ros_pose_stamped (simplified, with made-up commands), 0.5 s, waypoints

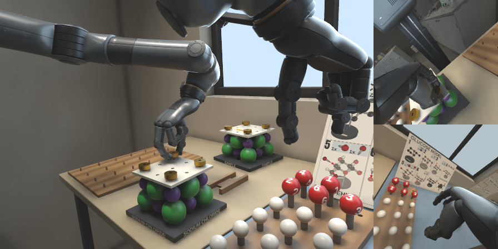R 502 -400 244, 0 0 -100, 92 -40 0, 40, tips 17 8 124, 27 84 125, 6 44 75, -13 40 67. L 516 -25 130, 0 0 -100, 100 -2 0, 19, tips 18 -29 123, 25 -64 125, 6 -65 125, -13 -42 57. Base. Camera 174 -570 329, 57 80 -20, 80 -59 -8
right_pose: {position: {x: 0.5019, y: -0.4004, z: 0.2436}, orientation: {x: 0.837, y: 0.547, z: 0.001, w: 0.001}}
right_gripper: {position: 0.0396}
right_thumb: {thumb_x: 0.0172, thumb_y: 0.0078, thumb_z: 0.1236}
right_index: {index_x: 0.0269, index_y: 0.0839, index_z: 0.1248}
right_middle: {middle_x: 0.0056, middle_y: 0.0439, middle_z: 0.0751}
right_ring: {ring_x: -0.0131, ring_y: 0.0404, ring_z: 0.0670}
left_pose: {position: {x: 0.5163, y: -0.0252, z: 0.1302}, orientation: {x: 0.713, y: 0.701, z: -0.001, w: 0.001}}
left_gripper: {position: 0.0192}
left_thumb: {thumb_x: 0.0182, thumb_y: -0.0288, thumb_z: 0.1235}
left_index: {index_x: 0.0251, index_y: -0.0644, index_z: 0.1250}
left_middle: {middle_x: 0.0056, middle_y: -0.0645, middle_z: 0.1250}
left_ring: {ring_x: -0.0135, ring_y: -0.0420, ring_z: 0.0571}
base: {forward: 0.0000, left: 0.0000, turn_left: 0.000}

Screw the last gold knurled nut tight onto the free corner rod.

right_pose: {position: {x: 0.5019, y: -0.3997, z: 0.2440}, orientation: {x: 0.837, y: 0.547, z: 0.001, w: 0.001}}
right_gripper: {position: 0.0395}
right_thumb: {thumb_x: 0.0171, thumb_y: 0.0082, thumb_z: 0.1236}
right_index: {index_x: 0.0268, index_y: 0.0838, index_z: 0.1247}
right_middle: {middle_x: 0.0056, middle_y: 0.0438, middle_z: 0.0753}
right_ring: {ring_x: -0.0131, ring_y: 0.0405, ring_z: 0.0671}
left_pose: {position: {x: 0.5157, y: -0.0257, z: 0.1310}, orientation: {x: 0.445, y: 0.896, z: 0.001, w: 0.001}}
left_gripper: {position: 0.0277}
left_thumb: {thumb_x: 0.0179, thumb_y: -0.0246, thumb_z: 0.1235}
left_index: {index_x: 0.0252, index_y: -0.0689, index_z: 0.1250}
left_middle: {middle_x: 0.0056, middle_y: -0.0688, middle_z: 0.1250}
left_ring: {ring_x: -0.0134, ring_y: -0.0415, ring_z: 0.0582}
base: {forward: 0.0000, left: 0.0000, turn_left: -0.001}
